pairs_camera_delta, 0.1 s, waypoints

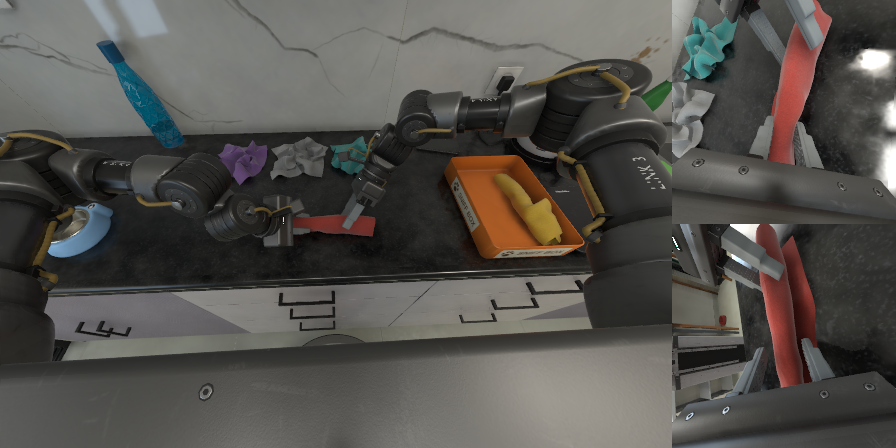R 28 -13 584, -48 80 37, -5 -44 90, 49. L -83 -1 584, 48 4 88, 4 100 -7, 27. Base. Head -3 56. Camera 521, 0 -56 -83

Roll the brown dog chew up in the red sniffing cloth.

R: position x=+0 y=+1 z=-2 rotation rx=+12.8 ry=-0.7 rz=+0.3 | L: position x=+0 y=+0 z=+0 rotation rx=+0.0 ry=+0.3 rz=-0.2 grip=-4 | base forward=+0 left=+0 turn_left=-0.1 | head pan=-0.2 tilt=-0.1
